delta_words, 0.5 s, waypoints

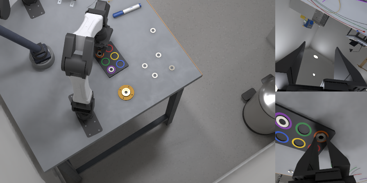R -146 1552 710, 4 100 5, -96 2 29, 23. L -284 1465 1104, 96 22 16, -22 30 93, 75. Camera 1574, 1 95 33, 100 -1 0

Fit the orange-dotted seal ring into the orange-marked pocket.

R down 1 away 1 tipaway 0 open 15 L right 0
